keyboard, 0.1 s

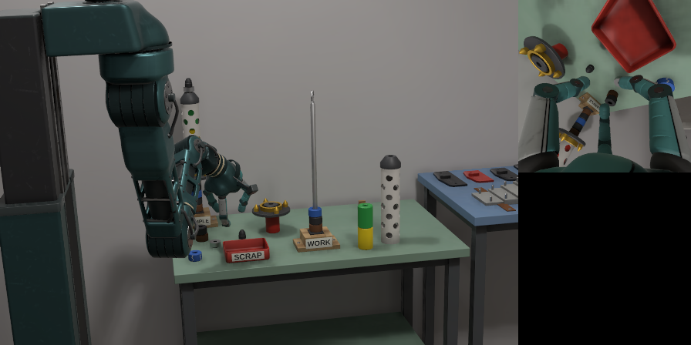R -104 619 1903, 6 90 44, -91 22 -34, 51, tips 0 -34 153, 29 17 152, -29 17 152. Base. Camera 721, -1 26 96, 100 4 0

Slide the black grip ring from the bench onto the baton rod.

> a20 f5 w10 e1
